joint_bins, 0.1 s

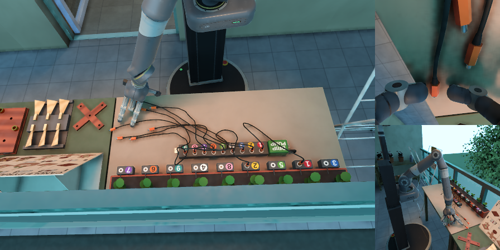R joints 24 47 -24 121 -8 9 -14, 331 -407 11, -12 -32 -94, 92 -39 2, 23, tips 0 -24 158, 30 125 157, 0 22 160, -30 122 159. Torso joints 741. Base. Camera 961 -172 1009, -42 0 -91, 13 99 -7

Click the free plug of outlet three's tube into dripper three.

128 129 128 127 128 127 128 37 128 128 128 128 128 128 128 128 128 128 128 128 128 128 128 128
